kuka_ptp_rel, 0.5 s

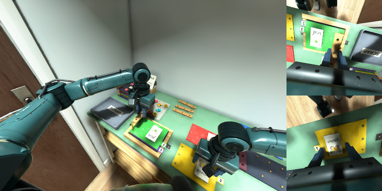R joints 88 47 -109 126 76 -74 101, 339 -159 835, 1 0 -100, 32 95 0, 68. L joints 75 35 -72 101 80 -101 45, 456 134 923, -1 -1 -100, 32 95 -1, 21. Torso joints 366. Base. Camera 112 25 1307, 76 22 -61, 28 -96 0

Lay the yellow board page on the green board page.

R: PTP_REL {A1 -2.06, A2 -0.55, A3 -0.99, A4 -1.10, A5 -2.46, A6 1.22, A7 0.35}
R: GRIP(36.9)
L: PTP_REL {A1 -1.81, A2 2.86, A3 -0.41, A4 1.50, A5 -1.21, A6 1.20, A7 -1.38}
L: GRIP(9.5)
